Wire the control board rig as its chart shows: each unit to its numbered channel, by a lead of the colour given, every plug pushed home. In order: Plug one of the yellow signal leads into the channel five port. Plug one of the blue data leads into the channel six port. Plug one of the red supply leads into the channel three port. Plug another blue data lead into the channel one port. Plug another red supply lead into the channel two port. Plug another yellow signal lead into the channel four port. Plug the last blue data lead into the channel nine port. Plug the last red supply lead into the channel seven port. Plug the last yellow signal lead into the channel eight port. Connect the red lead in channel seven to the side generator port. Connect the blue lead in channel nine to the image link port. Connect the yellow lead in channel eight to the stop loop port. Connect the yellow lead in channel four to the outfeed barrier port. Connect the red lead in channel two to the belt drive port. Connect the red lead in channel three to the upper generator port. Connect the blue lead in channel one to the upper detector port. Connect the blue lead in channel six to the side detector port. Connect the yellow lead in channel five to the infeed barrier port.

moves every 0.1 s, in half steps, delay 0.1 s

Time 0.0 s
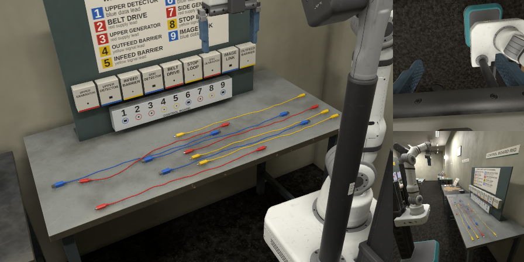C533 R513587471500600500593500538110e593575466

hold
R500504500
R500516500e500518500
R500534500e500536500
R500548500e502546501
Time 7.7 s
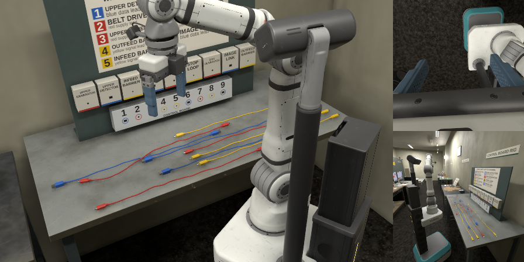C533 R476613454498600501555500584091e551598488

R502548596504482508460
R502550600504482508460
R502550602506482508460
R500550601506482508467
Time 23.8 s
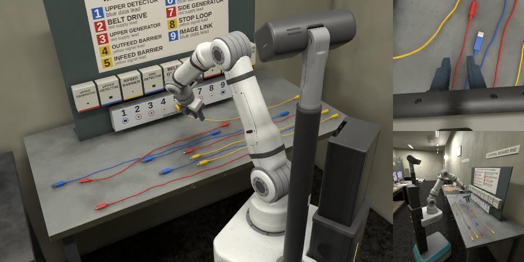C533 R489715605534587535572500431024e517611524

R520516484501534498500
R519514487500530500500
R518514491500524500500
R518516491500516500500
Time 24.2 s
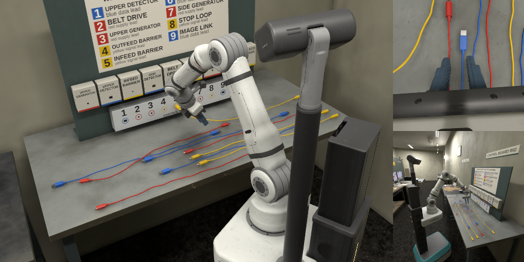C533 R493718602542587526553500415024e515613527

R515512494500508500500
R507506498
hold
hold
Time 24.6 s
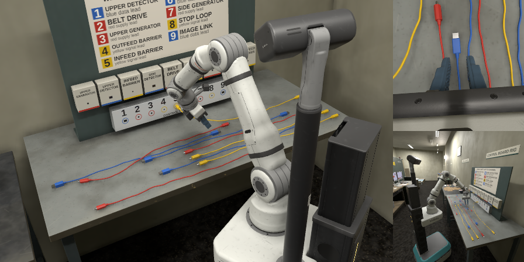C533 R496721601544587523546500411024e515613528

hold
R509512505
R518526510
R525538515
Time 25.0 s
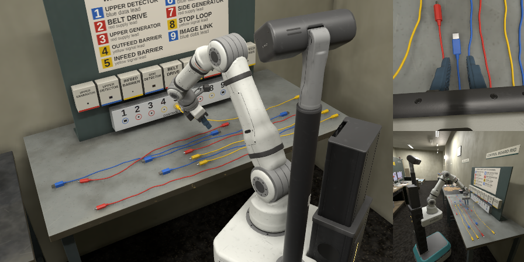C533 R497722601544587523547500412024e515614529

R524542516
R522540516
R519536513
R516528508
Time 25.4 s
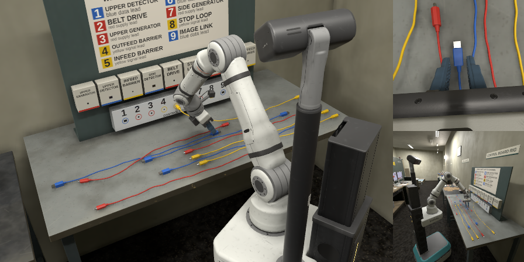C533 R502730605544587523547500412024e514617534

R513520504
R506510502
hold
R502504501500500500476
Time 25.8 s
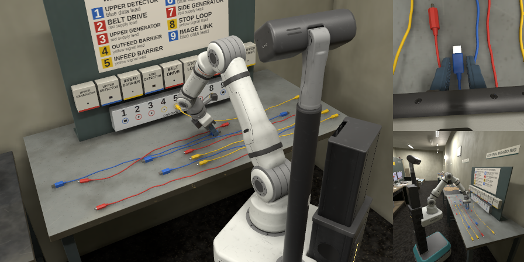C533 R504734606544587523547500412024e514618536

hold
hold
hold
hold
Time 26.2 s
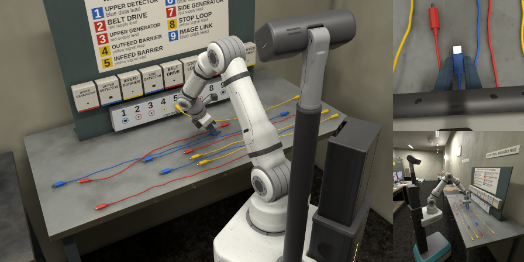C533 R504734606544587523547500412016e514618537

hold
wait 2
R497482503
R495464509501498498500
R492458512500488500500
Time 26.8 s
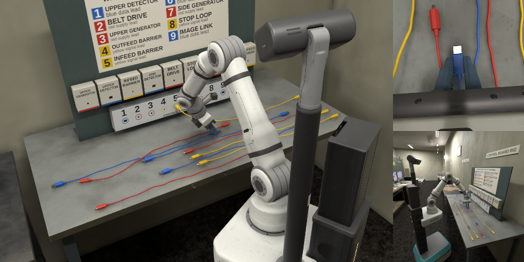C533 R504732606544587523547500412015e515618536

R492466512500476500500
R493470515500466500500
R491470514500464500500
R491470514500462500500
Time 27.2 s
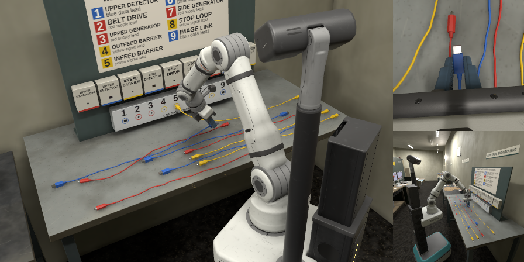C533 R502725609539587531562500422015e517615532

R488470517500462500500
R487472519500462500500
R487472519500462500500
R485476518502462501500
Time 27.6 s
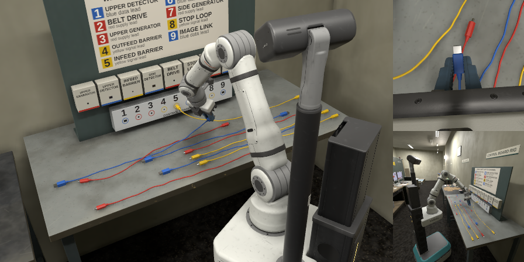C533 R499719612530587540581499441015e520611528

R484476522501462503500
R482480523499462502500
R481482525500462500500
R480486527500462500500
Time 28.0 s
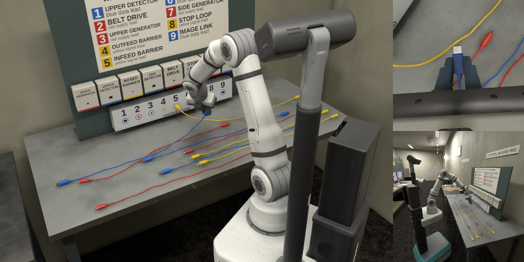C533 R496715617517587546594500465015e524609525

R480490529500460500500
R478494528500460500500
R478498527502462501500
R478502527499462502500
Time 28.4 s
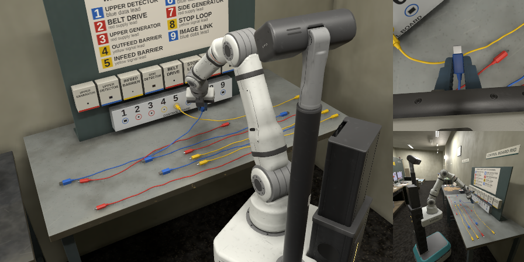C533 R491713623504587550600500493015e525609526

R480504527499462502500
R480506527500462500500
R480508527500462500500
R481510525500462500500
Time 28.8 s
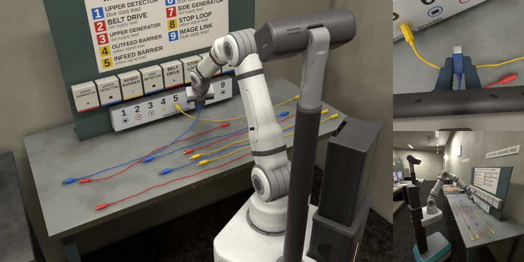C533 R487714628490587549598500519015e526611529

R481512525502462501500
R481514525502466501500
R482514528500474500500
R484518530500486500500
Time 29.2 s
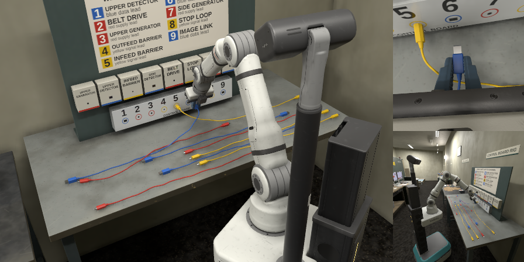C533 R483716633479587545590500543015e526614535

R484518528
R488512517
R496504507
hold
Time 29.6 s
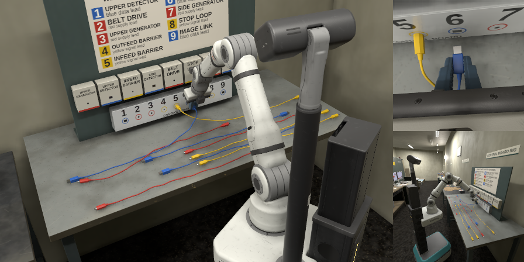C533 R480720638477587544589500546015e524618541

hold
hold
hold
R499500504
R497500509
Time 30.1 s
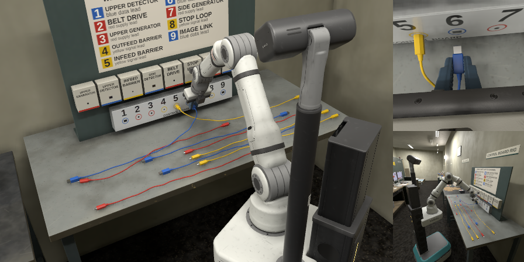C533 R481719638477587544589500546015e524618541

R496500511
R496500511
R496500511
R496498511
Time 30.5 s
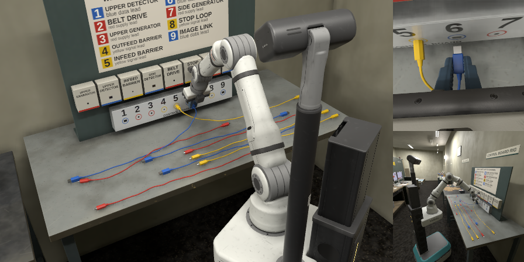C533 R480719641477587544589500546015e524619542

R496498511
R495498509
R494500511
R494500511
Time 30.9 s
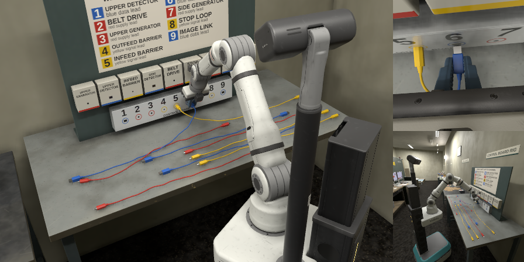C533 R479719643477587544589500546015e523620544

R494500511
R494498511
R494500513
R493500515
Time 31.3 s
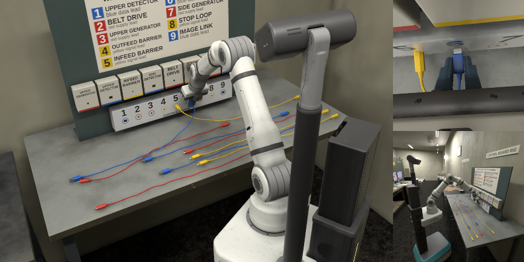C533 R478719645477587544589500546015e522621545

R493500515
R492500516
R492500518
R493500515
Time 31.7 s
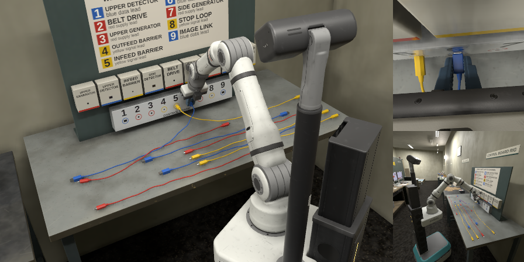C533 R477719646477587543589500546015e522623546

hold
hold
R498500506
R503500499
R503500497
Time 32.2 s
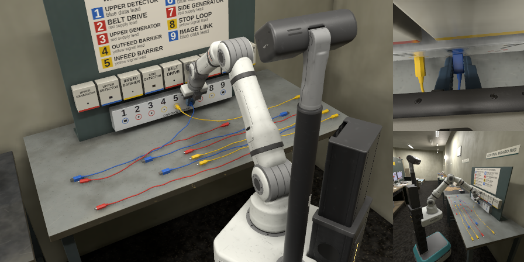C533 R477719646477587543589500546015e522623546

hold
hold
R500498500500500500500
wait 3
R501498498500500500510
R501498498500500500509
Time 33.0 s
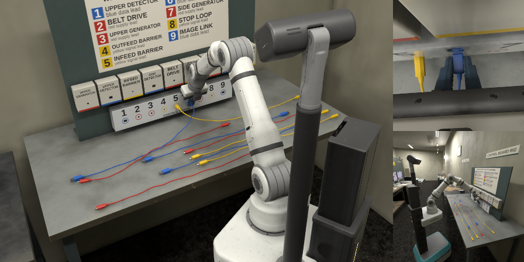C533 R477720646477587544589500546015e522622546

hold
hold
R503494497
R509478486
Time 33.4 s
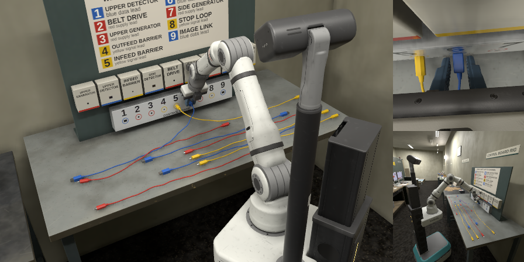C533 R477719646477587544589500546024e522622546

R516462470
R527454450
R532460441498504499500
R530470447498516499500
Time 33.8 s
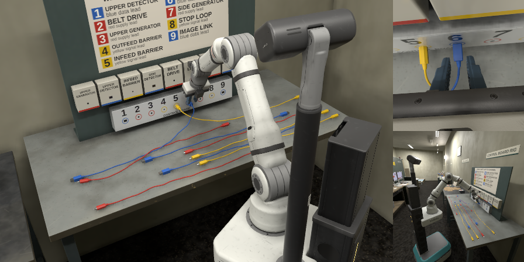C533 R480713640477587544589500546024e525617539

R524484460500528500497
R520494471500536500500
R520496477500540500500
R520498479498540499500
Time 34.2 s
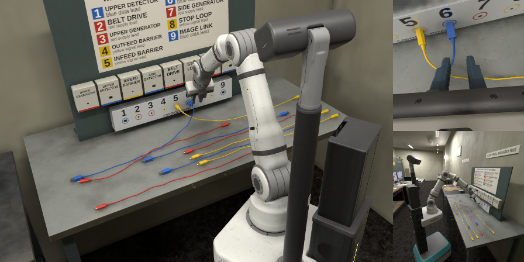C533 R486709631484587548595500531022e527611530

R520498479500540500500
R522502480501540498500
R522502480501540498500
R521504482500540500500
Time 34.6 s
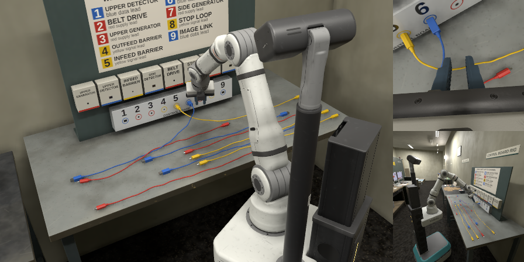C533 R490709627499587550600500503021e526609527

R522506480500540500500
R523510480498540499500
R523510482498540499500
R524512485500540500500
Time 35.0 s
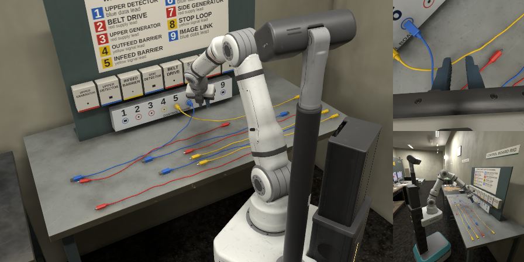C533 R495710623513587548597500475021e525609526

R522514486500540500500
R522516486500540500500
R522516486500540500500
R522516486500540500500
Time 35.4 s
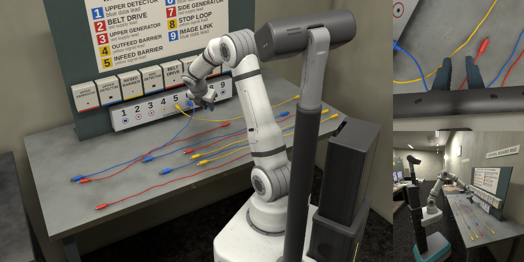C533 R499713620526587542585500448021e523611528

R521516488500540500500
R520516490500540500500
R520516490501536498500
R518514491499532497500
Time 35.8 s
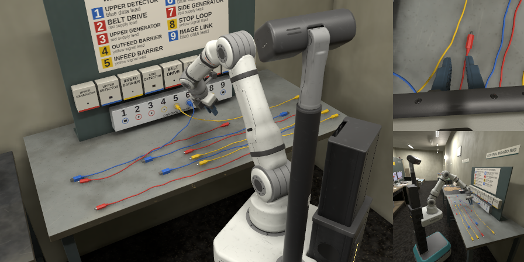C533 R504716618537587534567500426021e521613531

R515514492498526499500
R516516495500520500500
R516516497500512500500
hold
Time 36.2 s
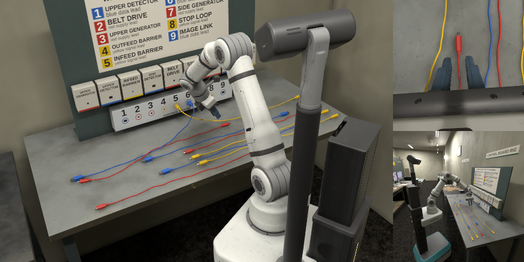C533 R507719616543587525551500414021e519615535

hold
hold
hold
R509512505
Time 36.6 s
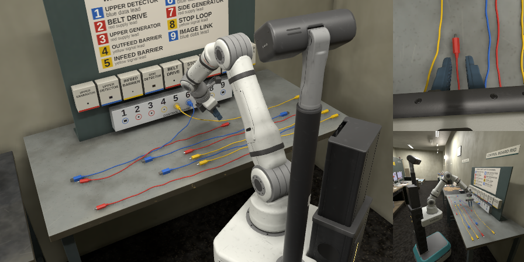C533 R508720616544587524550500413021e519616535

R517526512500502500500
R524538516
R525542519
R524540516
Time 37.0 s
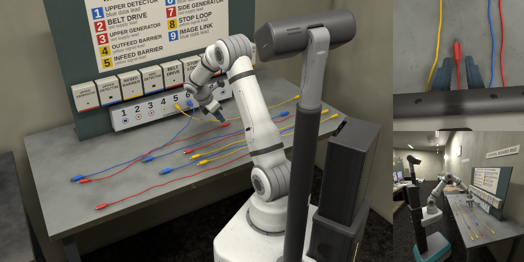C533 R512726618544587524549499413021e520618539

R521536513
R514528509502500501500
R511520506
hold
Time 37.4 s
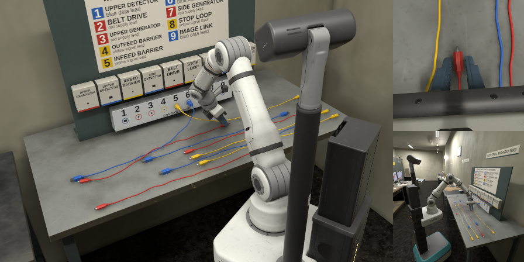C533 R516733621544587524549500413021e520621543

R502502501
hold
R501500498500500500479
hold
R500498500
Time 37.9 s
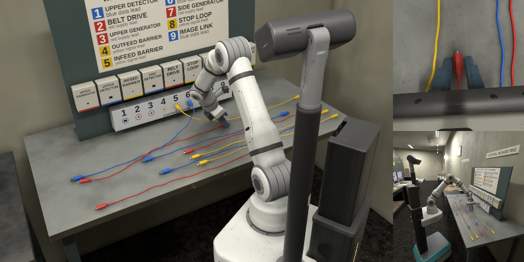C533 R516734621544587524549500413016e520621544

hold
hold
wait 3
R494482498
R489462496500498500500
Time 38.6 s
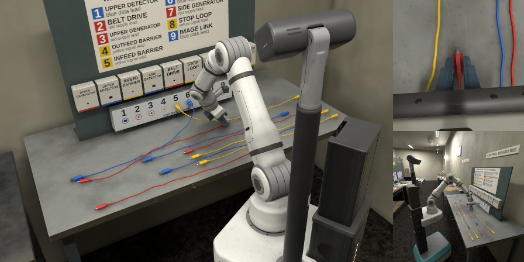C533 R516734621544587524549500413013e520621544

R482448496500488500500
R478448497500476500500
R470448494500468500500
R463450492500464500500
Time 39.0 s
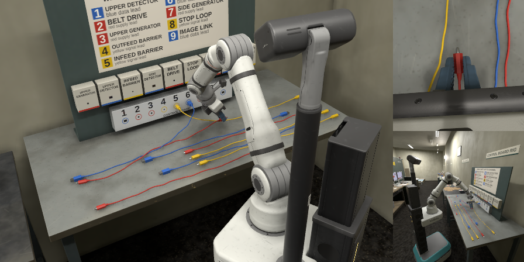C533 R513725621541587528556500417013e521617538

R453454490500464500500
R446462490500462500500
R441470489500462500500
R437476485500462500500
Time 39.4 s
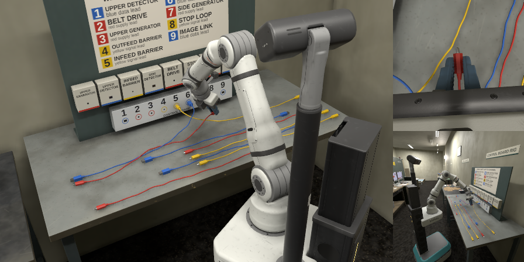C533 R503715619533586538575500434013e522612530

R434484484499462502500
R432492484499462502500
R434496484500462500500
R432496484500462500500
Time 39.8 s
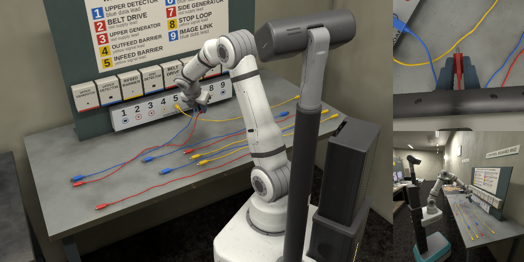C533 R490712615521587545590500457013e521610525

R432496482500462500500
R432498482499462502500
R432498482499462502500
R432498484500462500500
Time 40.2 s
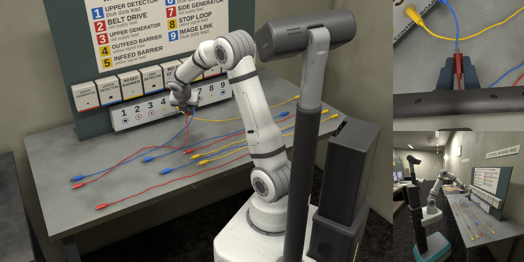C533 R476711612509586549599500483013e519609522

R431498485500462500500
R430502487499462502500
R430506494499460502500
R432510501500462500500
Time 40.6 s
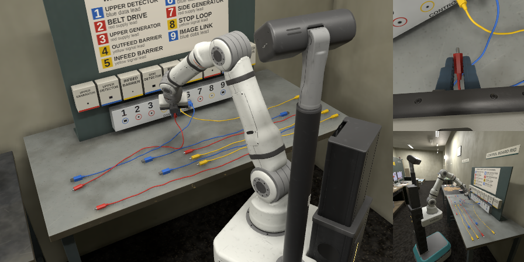C533 R462711608495587550599500511013e516610521

R435516512500462500500
R439518520499464502500
R451522526499470502500
R462524532502478501500
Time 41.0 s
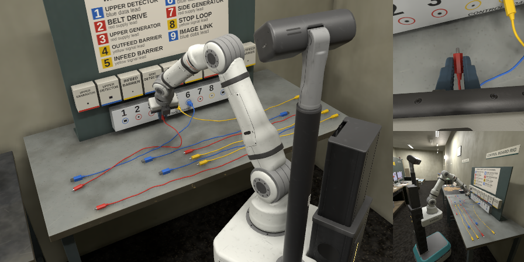C533 R448714610482587546593500537013e511613525

R472522533502486501500
R480520529
R490512518
hold
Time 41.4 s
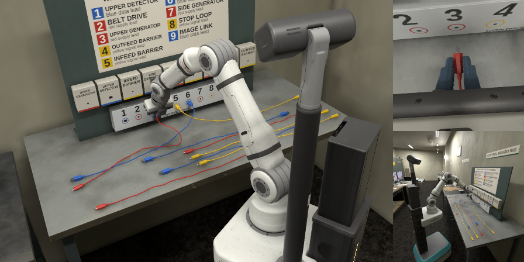C533 R441719616476586544588500547013e507618531

hold
hold
hold
R499500504
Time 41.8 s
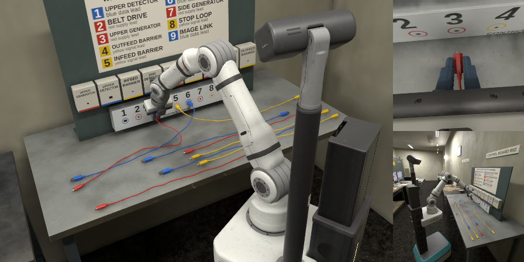C533 R441719617476586545588500547013e507619532

R497498508
R496500511
R496500511
R495500509
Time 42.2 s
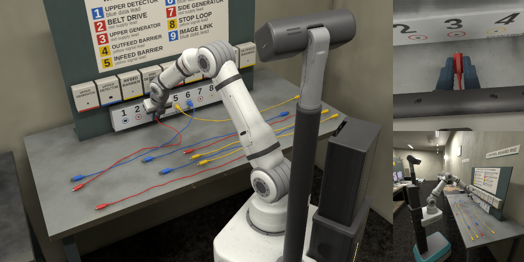C533 R440719619476586544588500547013e506620533

R495498509
R495500509
R497500509
R497500509
